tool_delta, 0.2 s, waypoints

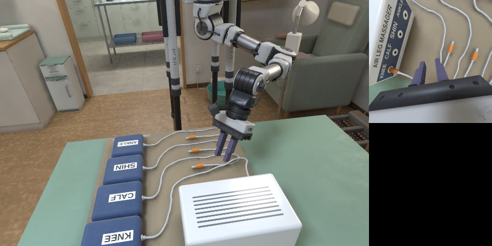R 88 483 527, -32 90 -30, -62 4 79, 25. Base. Camera 574, -3 57 82, 100 6 0

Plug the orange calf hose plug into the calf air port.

R500518503492501517500
